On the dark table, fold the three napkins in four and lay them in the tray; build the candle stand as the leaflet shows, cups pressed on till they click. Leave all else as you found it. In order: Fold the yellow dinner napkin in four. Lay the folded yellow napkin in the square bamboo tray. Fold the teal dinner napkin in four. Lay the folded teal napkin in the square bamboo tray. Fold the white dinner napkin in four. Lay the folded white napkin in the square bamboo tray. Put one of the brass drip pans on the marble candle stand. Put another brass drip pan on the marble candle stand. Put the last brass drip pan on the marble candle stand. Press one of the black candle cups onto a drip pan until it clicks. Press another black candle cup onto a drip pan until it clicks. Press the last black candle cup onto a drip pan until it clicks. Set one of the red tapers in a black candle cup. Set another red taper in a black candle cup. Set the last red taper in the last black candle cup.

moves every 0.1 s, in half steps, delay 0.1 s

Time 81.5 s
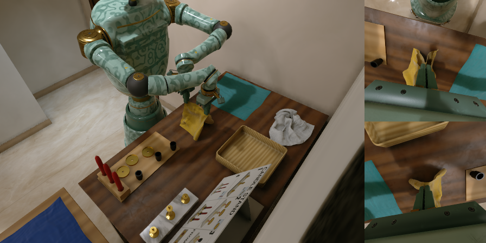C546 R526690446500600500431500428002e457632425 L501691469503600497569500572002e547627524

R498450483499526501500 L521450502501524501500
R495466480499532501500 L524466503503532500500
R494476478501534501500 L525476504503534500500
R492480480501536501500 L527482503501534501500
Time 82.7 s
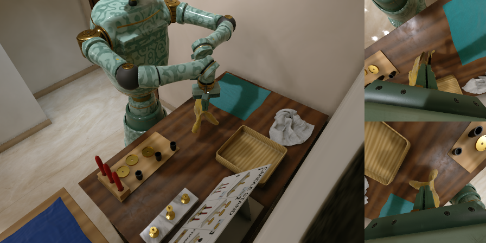C546 R521676436500600500400500493002e451618418 L518676469500600499600500507002e553624533

R488494492499534501500 L529494493501536499500
R487494495499536501500 L529496493500536500500
R489494497500536500500 L529496490500534500500
R490496498500534500500 L529496490501534499500
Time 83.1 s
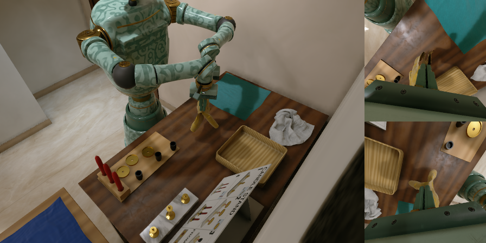C546 R519675434500600500402500520002e449615417 L525675467499600499598501481002e553626534

R489498499499534501500 L526496487501534499500
R487496501499534501500 L526498487500536500500
R490496501500534500500e494480497 L528498486500536500500
R491498502501534501500 L528498486499534499500
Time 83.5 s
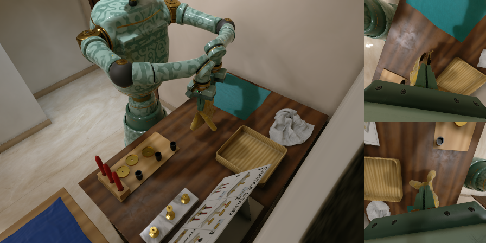C546 R517674434500600500410500544002e447612415 L531674464499600500590501456002e552628533

R490498504501534501500 L526498484499534499500e492516488
R491498505500532500500 L523498484500532500500e491516487
R494498503500524500500 L516498488501524499500
R497498503499514501500 L510500493500514497500
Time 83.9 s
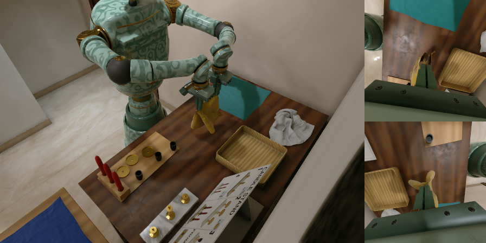C546 R515674435500600500424500565002e446609415 L536674460499600500576501435002e551631531

R497498503499506501500
L500498500500502500500
R499500499 L499498501
R499500499
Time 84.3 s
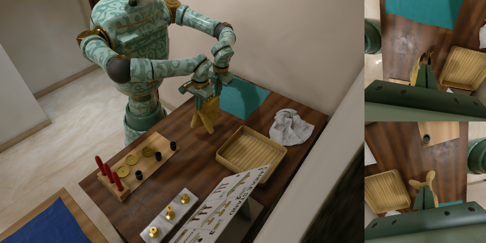C546 R515674435500600500426500568002e446608415 L537674459500600500573500432002e550631530

hold
hold
hold
hold
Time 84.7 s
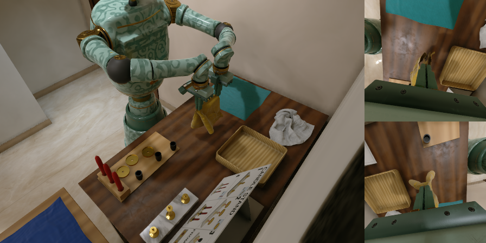C546 R515674435500600500426500568002e446608415 L537674460500600500573500432002e550631530

hold
hold
hold
hold
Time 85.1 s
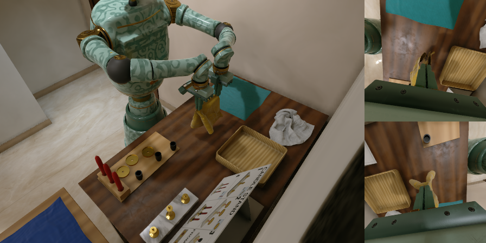C546 R515674435500600500426500568002e446608415 L537674460500600500573500432002e550631530

hold
B501500500
B504500500
B508500500
B512500500
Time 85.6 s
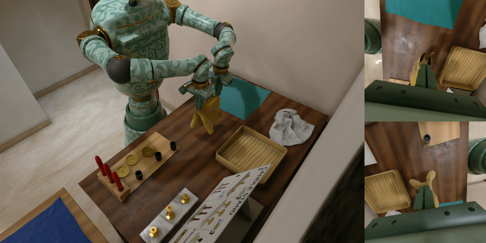C546 R515674435500600500426500568002e447608415 L537674459500600500573500432002e551631529

B515500500
B518500500
B520500500
B520500500
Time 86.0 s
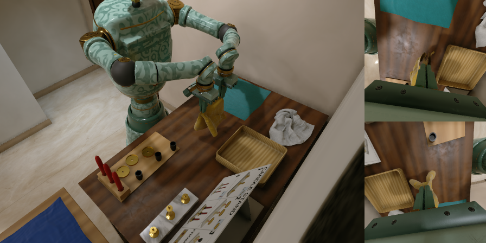C546 R520674431500600500426500568002e451608410 L542674455500600500573500432002e555631525

B520500500
B518500500
B516500500
B513501500
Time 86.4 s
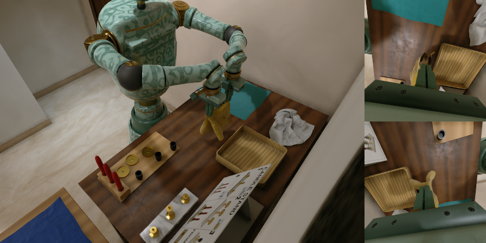C546 R526674425500600500426500568002e458608405 L548674449500600500573500432002e562631519

B510501500
hold
hold
hold
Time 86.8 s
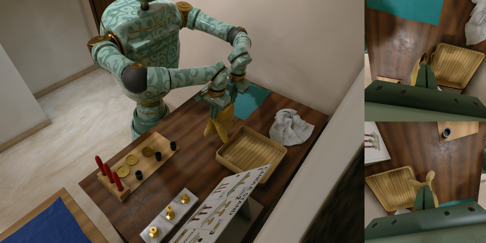C546 R530674422500600500426500568002e461608402 L552674446499600500573501432002e565631517

hold
hold
hold
R499498501 L499498501
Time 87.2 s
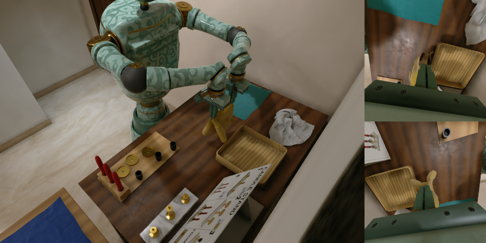C546 R530674422500600500426500568002e461608402 L552674446500600500573500432002e565631517

hold
hold
hold
hold
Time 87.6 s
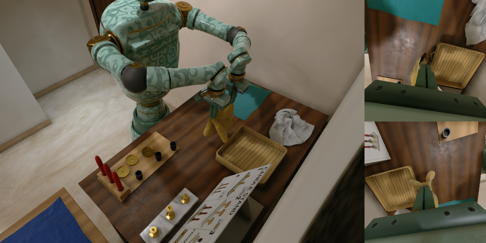C546 R530674422500600500426500568002e461608402 L552674446500600500573500432002e565631517

hold
hold
hold
hold
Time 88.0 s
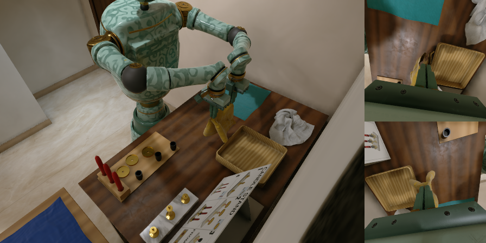C546 R530674422500600500426500568002e461608402 L552674446500600500573500432002e565631517

R503496497496500496500 L504496496496500496500
R509492492492500491500 L512492492492500491500
R519486482487502485500 L521488484487500485500
R528484474480502478500 L529486476480500478500
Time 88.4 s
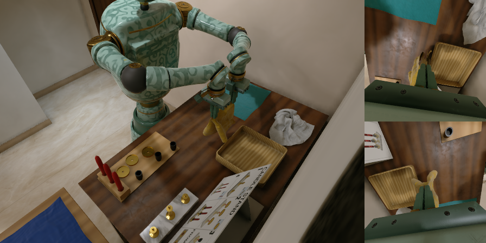C546 R531673421503600497426504568002e460608402 L553674445503600497573496432002e565631517

R535486468477500475500 L537486469477500472500
R540488464476500473500 L543486467477500472500
R544490460474502472500 L546490464476500473500
R546492458473502473500 L548492461474500472500
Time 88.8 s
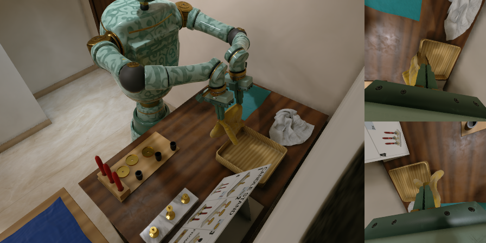C546 R538670415520596482429527565002e459607401 L560671439520596482571473435002e565633518

R549494456473500473500 L551494458474500472500
R552496450474500472500 L556498454474500472500
R555502447474500472500 L559502452476500471500
R555506447476500473500 L559506452477498472500
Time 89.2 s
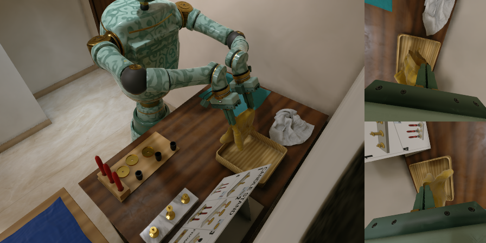C546 R549669405538585465437552558002e461610402 L571670429538585464563448442002e564638518

R555510447477502475500 L557510453477498475500
R555514447478502476500e521530514 L559514455478500476500
R553518449478502479500e526532520 L560516453481500476500
R552520447481500482500e526536522 L557520453484500479500
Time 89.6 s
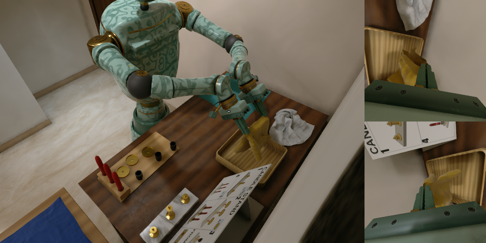C546 R562671394553570452449571548002e464616404 L583672418552570452552429452002e562641517

R550524449485500484500e527538527 L556524454485500484500
R546530450488502487500 L553530457488500487500
R542540457491502490500 L548540464491498490500
R534546463493502493500 L541546471493498493500
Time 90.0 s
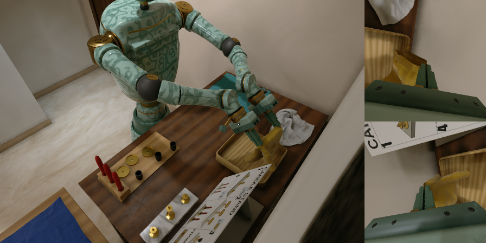C546 R573676384560558445457581540002e471624410 L595677407559558444543419460002e557642510

R521538473 L528538480
R511524482 L517524492
R503512489497500500500 L510510499500498497500
hold
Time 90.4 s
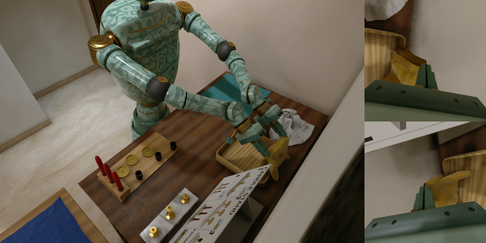C546 R579684379562555444460584538002e477632418 L601685402561555443540416463002e551643503

hold
hold
hold
hold
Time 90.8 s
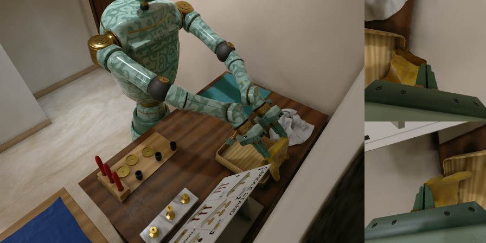C546 R580685378562554444460584537002e477633419 L601685401562554443540416463002e550643503

hold
hold
hold
hold
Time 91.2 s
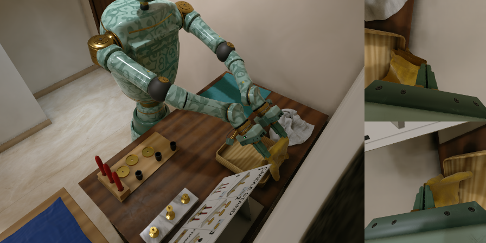C546 R580685378562554444460584537002e477633419 L601685401562554443540416463002e550643503

hold
hold
hold
hold
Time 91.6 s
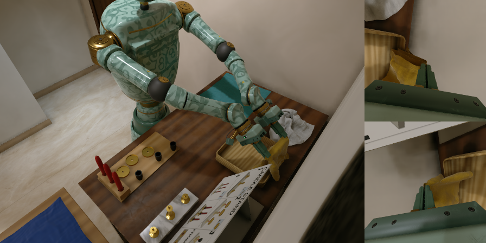C546 R580685378562554444460584537002e477633419 L601685401562554443540416463002e550643503

hold
hold
hold
hold
R494504503 L500504506
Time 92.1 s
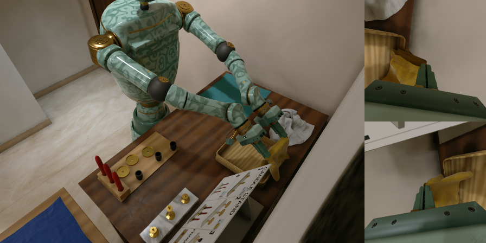C546 R580685378562554444460584537002e477633419 L601685401562554443540416463002e550643503

R493508507501502501500 L494510508501500501500
R487516512503502503500 L488516514503500503500
R482522516504502504500 L484522518504498504500
R478524517504500504500 L481524520504498504500
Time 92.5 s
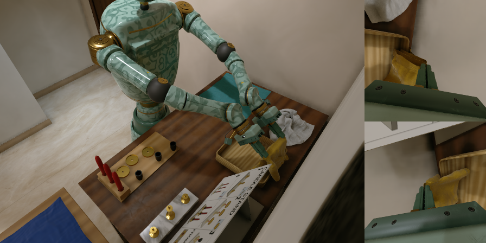C546 R578688380561556444459583538002e476633418 L599688403561556443541417462002e551644504

R475522520505500506500 L478526523505500506500
R475522520505500509500 L478524523507500507500
R476522522505500509500 L478524523507500507500
R476522522507500507500e491496487 L478522523508500506500
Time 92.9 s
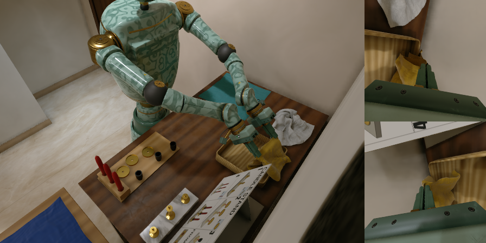C546 R573693385558561446455579541002e473634415 L594693408558561446545421459002e553648508

R475522523507500507500e491496487 L476522524510500508500
R475518523508500509500e491498490 L476520524508500509500
R476516522508502509500e490500492 L478518523507500507500
R482512516505500506500e495500494 L484512518505498506500
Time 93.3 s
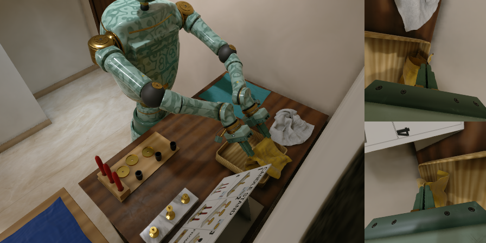C546 R568698389555567450451574545002e471634412 L589698413554567449549426454002e554651512

R488508511504500504500 L488508511504498504500
L494504505503500503500
hold
hold
